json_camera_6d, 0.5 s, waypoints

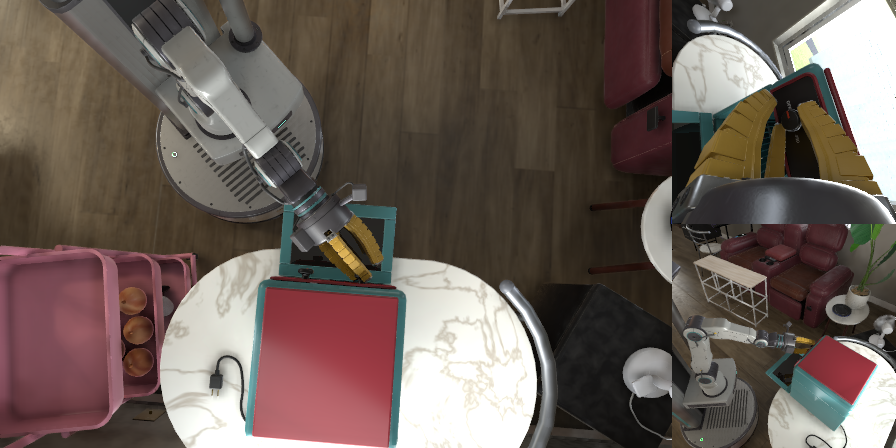R 56 84 850, 63 76 16, -7 26 -96, 31. Camera 1832, -1 -10 -99
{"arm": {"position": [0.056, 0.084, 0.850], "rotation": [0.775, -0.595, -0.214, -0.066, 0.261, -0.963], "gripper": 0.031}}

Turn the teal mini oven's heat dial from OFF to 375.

{"arm": {"position": [0.058, 0.084, 0.846], "rotation": [0.636, -0.615, -0.466, -0.415, 0.236, -0.879], "gripper": 0.021}}
